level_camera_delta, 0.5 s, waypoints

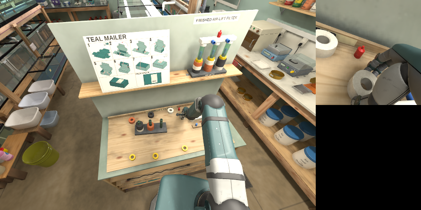R 218 897 642, -15 98 10, 28 -5 96, 47, tips 15 15 124, 21 77 125, 4 77 125. Base. Head 14 49. Camera 1808, 0 76 65, 100 0 0

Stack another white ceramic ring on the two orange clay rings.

R489474495500498500485t503534490i499476494m500485496
